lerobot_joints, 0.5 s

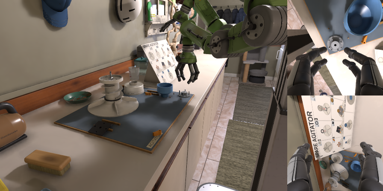R joints 17 -32 94 78 129 147 -71, 488 -288 1225, 47 0 -88, -88 1 -47, 126, tips 18 -74 147, 18 74 147, -18 74 147, -18 -74 147. L joints -49 -30 88 46 132 131 -21, 332 -91 1012, 0 1 -100, 93 -37 0, 44, tips 18 30 147, 18 -29 147, -18 -30 147, -18 29 146. Torso joints 844. Base. Camera 79 870 1299, 44 -82 -36, -89 -46 -3
{"right_j1.pos": 17.3, "right_j2.pos": -31.8, "right_j3.pos": 93.6, "right_j4.pos": 77.7, "right_j5.pos": 129.2, "right_j6.pos": 147.1, "right_j7.pos": -71.2, "right_grip.pos": 100, "right_thumb_x.pos": 18.4, "right_thumb_y.pos": -73.9, "right_thumb_z.pos": 146.7, "right_index_x.pos": 18.4, "right_index_y.pos": 73.7, "right_index_z.pos": 146.7, "right_middle_x.pos": -18.4, "right_middle_y.pos": 73.7, "right_middle_z.pos": 146.7, "right_ring_x.pos": -18.4, "right_ring_y.pos": -73.7, "right_ring_z.pos": 146.7, "left_j1.pos": -49.1, "left_j2.pos": -29.8, "left_j3.pos": 87.6, "left_j4.pos": 46.2, "left_j5.pos": 131.6, "left_j6.pos": 131.4, "left_j7.pos": -20.9, "left_grip.pos": 35, "left_thumb_x.pos": 18.2, "left_thumb_y.pos": 30.4, "left_thumb_z.pos": 146.8, "left_index_x.pos": 18.4, "left_index_y.pos": -29.3, "left_index_z.pos": 146.6, "left_middle_x.pos": -18.4, "left_middle_y.pos": -29.6, "left_middle_z.pos": 146.6, "left_ring_x.pos": -18.4, "left_ring_y.pos": 29.4, "left_ring_z.pos": 146.4, "t1.pos": 844.0, "forward.pos": 0.0, "left.pos": 0.0, "turn_left.pos": 0.0}

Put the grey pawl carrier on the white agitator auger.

{"right_j1.pos": 17.3, "right_j2.pos": -31.8, "right_j3.pos": 93.5, "right_j4.pos": 77.8, "right_j5.pos": 129.3, "right_j6.pos": 147.1, "right_j7.pos": -71.2, "right_grip.pos": 100, "right_thumb_x.pos": 18.4, "right_thumb_y.pos": -73.8, "right_thumb_z.pos": 146.7, "right_index_x.pos": 18.4, "right_index_y.pos": 73.6, "right_index_z.pos": 146.7, "right_middle_x.pos": -18.4, "right_middle_y.pos": 73.6, "right_middle_z.pos": 146.7, "right_ring_x.pos": -18.4, "right_ring_y.pos": -73.6, "right_ring_z.pos": 146.7, "left_j1.pos": -50.0, "left_j2.pos": -29.2, "left_j3.pos": 84.8, "left_j4.pos": 46.8, "left_j5.pos": 134.2, "left_j6.pos": 128.1, "left_j7.pos": -21.7, "left_grip.pos": 35, "left_thumb_x.pos": 18.2, "left_thumb_y.pos": 30.4, "left_thumb_z.pos": 146.8, "left_index_x.pos": 18.4, "left_index_y.pos": -30.0, "left_index_z.pos": 145.8, "left_middle_x.pos": -18.4, "left_middle_y.pos": -30.0, "left_middle_z.pos": 146.6, "left_ring_x.pos": -18.4, "left_ring_y.pos": 30.5, "left_ring_z.pos": 146.6, "t1.pos": 843.9, "forward.pos": 0.1, "left.pos": -0.1, "turn_left.pos": 0.0}
